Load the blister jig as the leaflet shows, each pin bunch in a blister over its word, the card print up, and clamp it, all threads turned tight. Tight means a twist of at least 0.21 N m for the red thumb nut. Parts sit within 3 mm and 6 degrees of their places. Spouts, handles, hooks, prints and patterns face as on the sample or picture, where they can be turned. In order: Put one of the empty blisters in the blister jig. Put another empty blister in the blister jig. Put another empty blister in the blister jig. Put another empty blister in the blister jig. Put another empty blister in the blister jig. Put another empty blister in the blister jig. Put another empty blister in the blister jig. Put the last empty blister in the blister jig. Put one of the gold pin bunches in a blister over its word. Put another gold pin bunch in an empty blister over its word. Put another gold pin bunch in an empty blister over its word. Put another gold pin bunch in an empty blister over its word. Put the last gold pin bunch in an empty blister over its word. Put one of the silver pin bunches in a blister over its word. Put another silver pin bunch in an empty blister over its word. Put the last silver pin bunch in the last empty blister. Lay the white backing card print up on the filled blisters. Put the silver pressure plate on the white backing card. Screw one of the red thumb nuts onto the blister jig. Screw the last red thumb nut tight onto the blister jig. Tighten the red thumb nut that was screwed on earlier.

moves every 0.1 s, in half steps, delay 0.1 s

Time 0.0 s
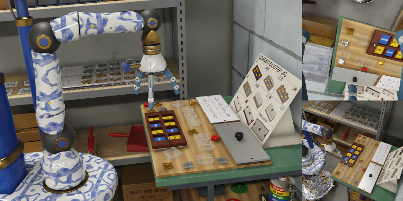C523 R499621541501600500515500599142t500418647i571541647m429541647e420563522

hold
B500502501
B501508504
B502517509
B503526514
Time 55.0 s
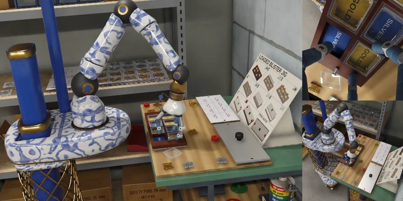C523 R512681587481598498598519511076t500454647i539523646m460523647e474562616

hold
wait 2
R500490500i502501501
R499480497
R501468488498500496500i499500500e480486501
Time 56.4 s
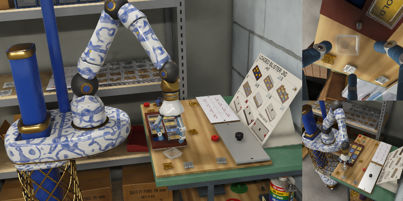C523 R514675559506599487600495505078t500453647i541524647m459523647e467556606

R501532477
R498528492
R500520500
hold
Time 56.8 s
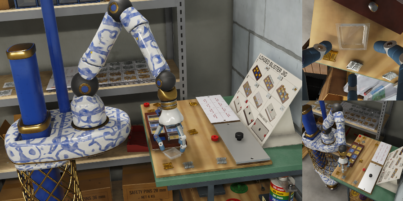C523 R515680555509598484600491504078t500453647i541524647m459523647e471558603

R500502500
hold
R500500500
hold
R500504500
R500510500498498499500
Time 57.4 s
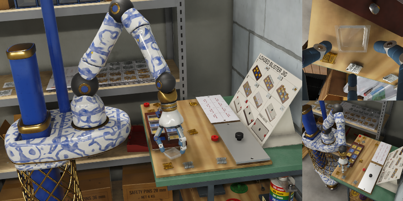C523 R515681555510598484600491504078t500453647i541524647m459523647e472559603

R500516500
R500520500500498500500
R500520500
R500518500t500503500i498498500m503499500
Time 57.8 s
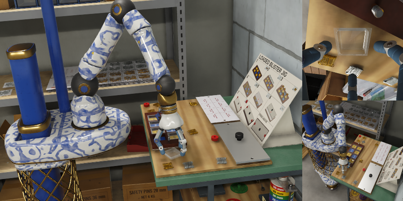C523 R515685555510598484599491505078t500453647i541524647m459523647e474560601

R500512500t500505500i496497500m505498500
R500506500t500505500i496497500
R500502500t500505500i496498500m505497500
Rt500505500i496498500m504497500
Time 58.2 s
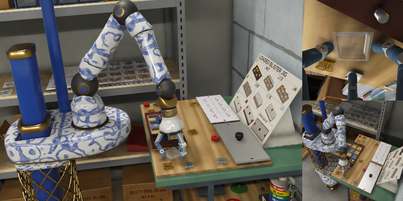C523 R515687555510598484599491505069t500458647i537521647m463521647e475561601

Rt500502500i498499500m502499500
Rm501500499
hold
R500498500
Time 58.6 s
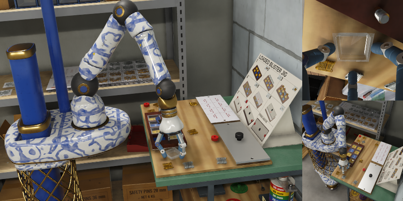C523 R515687555510598484599491505065t500460647i536522647m466520646e475561601

R500490500
R500476500
R499456502
R498442503500502500500e463478526
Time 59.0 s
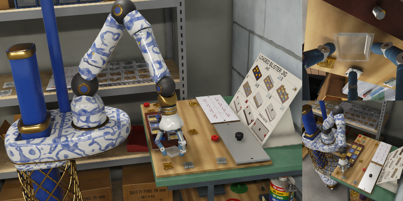C523 R515682555510598484599491505065t500459647i536522647m466520646e472559602

R490444518500508500500e458478534
R483456536500518500500
R470472562500530500500
R459488581499540502500
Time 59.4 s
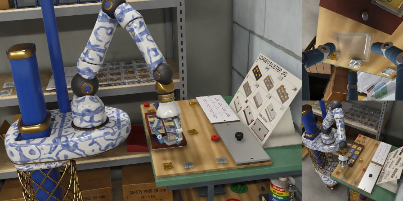C523 R511673562509598483599490492065t500459647i536522647m466520646e462554610

R455500588499542502500
R458506580499540502500
R467518560500530500500
R480526537500520500500
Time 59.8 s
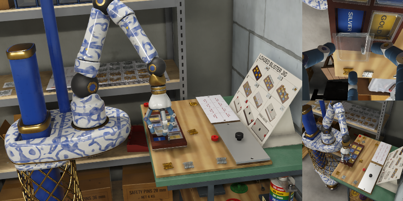C523 R502674579503598481593490466065t500459647i536522647m466520646e454553620

R493526517
R498520506502502501500i499498499
hold
R500502500
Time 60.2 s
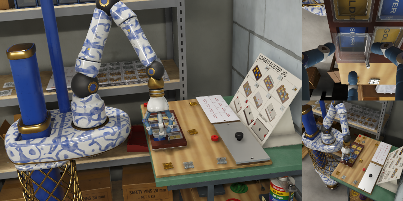C523 R501679581502598481592490462065t500459647i536521646m466520646e457554622

Ri500498500
hold
hold
R500500500
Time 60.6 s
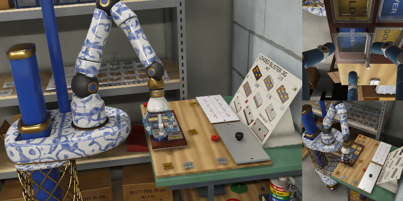C523 R501679581502598481592491462066t500459647i537521646m466520646e457554622

R500502500
R500506500
R498508499
R498508499
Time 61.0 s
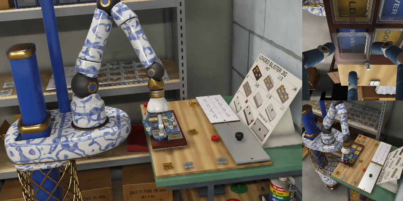C523 R501680581502598481592491462066t500459647i537521646m466520646e458555622

R500510500
R500508500
R500506500i499499500
Rt500500499i499500500
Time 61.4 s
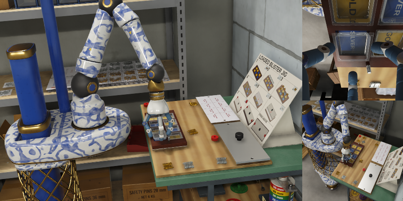C523 R501681581502598481592490462066t500459647i537521646m466520646e460555622

Rt500499500i501500500
Rt500499500i501501500m499501500
Rt500498500i502501500m498501500
Rt500497500i503502500m497502500
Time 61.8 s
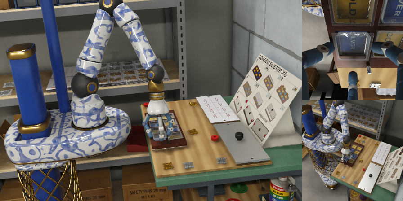C523 R501682581502598481592490462068t500458647i537521646m466520646e460555622

Rt500494500i506503500m494503500
Rt500496500i506503500
Ri506503500
Ri505503500
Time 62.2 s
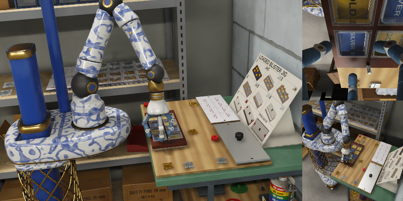C523 R501681581502598481592490462078t500453647i542524646m461523646e460555622

hold
hold
Ri498499501
Ri496498501
Ri496498500
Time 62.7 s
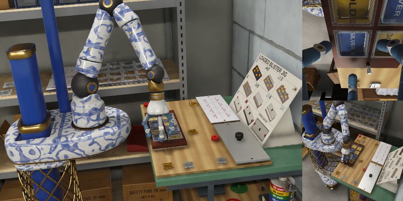C523 R501682581502598481592490462080t500453647i544525647m460523646e460555622

R500498500
R500488500
R502476501500502500500
R514466507502504501500
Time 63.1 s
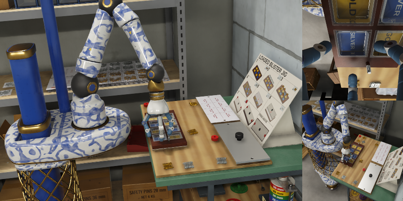C523 R501680581502598481592491462078t500453647i541524646m460523646e458554622

R534464518504508501500t500503500i498499500m502498501
R558474532507514500500t500508500i493496500m507496501e516512523
R580488547512518501500t500501500i499499500m501499500e542528531
R593496556513522502500t500501500i498499500m502499500
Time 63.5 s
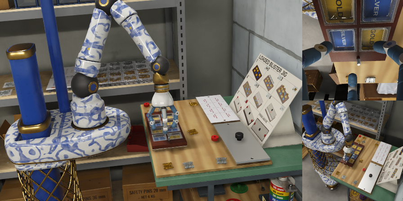C523 R510674586501599485589492454070t500458647i538522647m463521647e460557626

R596500555514522500500t500503500i498499500m502499500
R596502555514522497500t500505500i496498500m504497500
R592504553514522497500t500505500i496497500m504497500
R576512544512518496500t500504500i496497500m504498500
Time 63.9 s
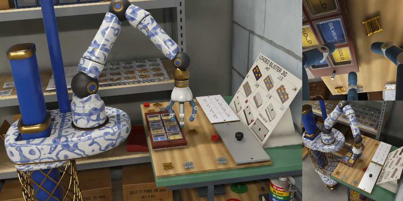C523 R530674599498600494580498440064t500461647i535521647m466519647e472565631

R558524532509514497500t500502500i498499500m502499500
R534536518t500502500i498499500m502499500
R513542506
R502536501i498499500
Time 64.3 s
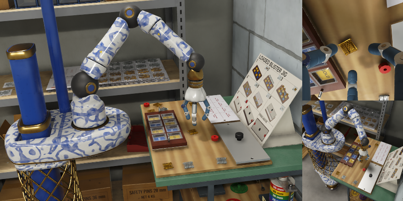C523 R540679605499600500575501434058t500464647i533519647m469518647e480572632

R500524500
R500512500501500498500
hold
hold
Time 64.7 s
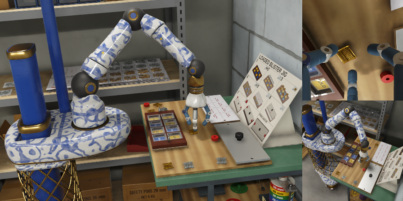C523 R540684605500600500575500434056t500464647i531518647m469518647e481573632

hold
R500504500500502500500
R501508498
R501514498500502500500
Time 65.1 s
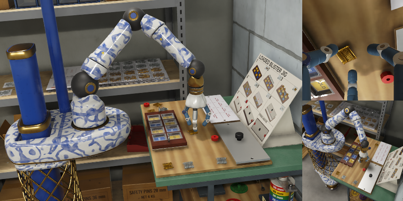C523 R541685605500600500574500433056t500464647i531518647m469518647e482573632

R500520500500502500500
R500520500500502500500e509512508
R500516500t500503500i498499500m503499500
R498512499t500509500i493496500m508496500
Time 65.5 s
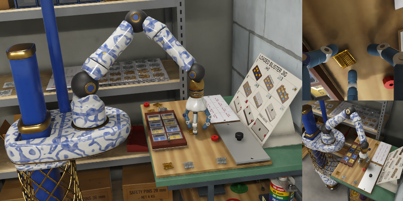C523 R541689605500600500574500432055t500465647i531518647m470517647e484576633

R498508499t500512500i490494500m511494500
Rt500511500i490494500m510494500
Rt500501499i497499499m501499499
Rt500501498i500501499m502497498
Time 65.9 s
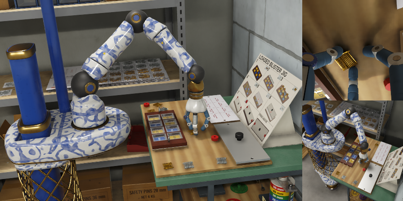C523 R540689605500600500573500432038t500473648i522513647m476516647e484576633

hold
Rt500502499
R500500500
R500498500
hold
R500496500
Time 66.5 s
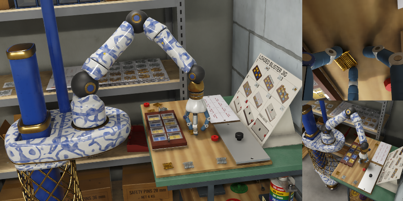C523 R540689605500600500574500432041t500472646i524514646m476515646e484576633

R500494500
R500488500
R500480500m501496500
R494468501500502500500
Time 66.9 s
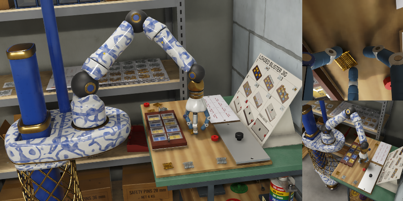C523 R540687605500600500574500432041t500472646i524514646m476515646e483575633

R486460500
R465462498500504500500
R446474495500508500500
R424484494500510500500
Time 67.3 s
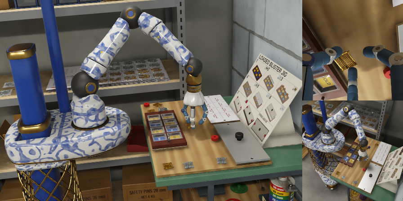C523 R535680605500600500572500430041t500472646i524514646m475515647e475568632

R411494493500512500500
R406498492499514502500e444464494
R406500492499514502500e445468492
R414502495499510502500
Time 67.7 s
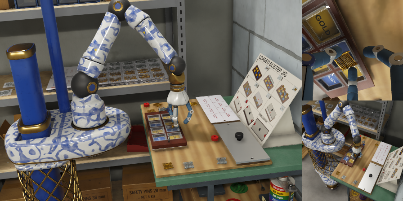C523 R517679603501600500565500424041t500472646i524514646m475515647e463559630

R427504494499508502500
R452506496501508503500
R474504499
R488502499
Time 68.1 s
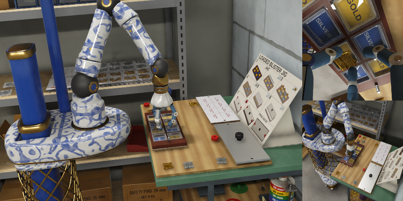C523 R503680602500600500560500420041t500472646i524514646m475515647e457555627

hold
Rm503497498
hold
hold
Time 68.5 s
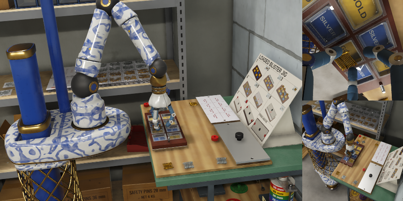C523 R502680602500600500560500420041t500472646i524514646m475515647e456555627

R501502498
R501506498
R503508499
R503508499
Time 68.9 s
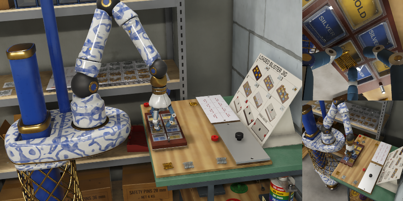C523 R503681602499600500560501420041t500472646i524514646m475515646e458556627

hold
R500504500t500502500m502498500
Rt500501500m501499500
Rt500499500m499500500
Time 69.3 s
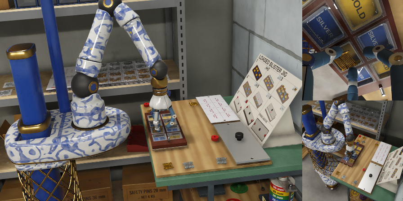C523 R503682602500600500560500420041t500472647i524514646m475515647e459556627

Ri501501500m499500500
Rt500498500i502501500m498501500
Rt500497500i503502500m498501500
Rt500494500i505503500m495502500
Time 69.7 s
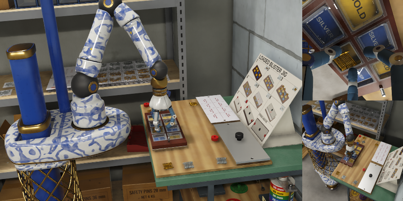C523 R503682602500600500560500420045t500470647i525515646m473516647e459556627

Rm496502500
Ri504502501
hold
hold
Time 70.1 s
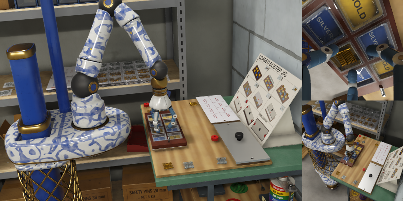C523 R503682602500600500560500420056t500464647i531518647m469518647e459556627

hold
R498498499t500506500i495497500m505497500
R497498498500504500500t500512500i490494500m510494500
R496498499500508500500t500512500i489493500m511494500
R496498499500508500500t500513500i489493500m511494500
R494498498500508500500t500506500i494496500m506497500
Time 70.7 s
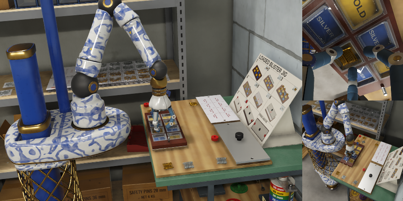C523 R502682602500600500557501418034t500476647i522513647m478513647e458556627

R492498497500510500500t500509497i488493495m512493495
R494498498500510500500t500502500i497499500m502498500
R493498500500508500500t500503499i496498498m504498498
R494498498500508500500t500512494i485491491m515491491
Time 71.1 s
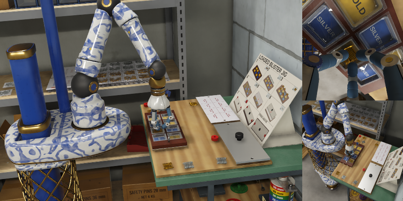C523 R501681601500600500552501414015t500484646i513508645m487508645e457555627

R494498498500510500500t500501501i500500501m500500501
R496498499500510500500t500503499i496497498m504497498
R494498501500508500500t500504498i494497497m506497497
R494498498500508500500t500497502i504503503m496503503
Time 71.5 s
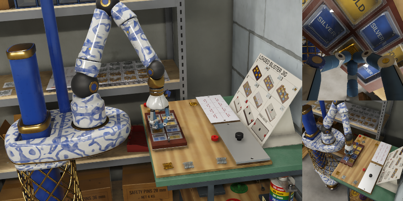C523 R500681601500600501546501411004t500489644i508504643m492504643e456555627

R494498498500508500500
R497502498
R498508499
R500510500
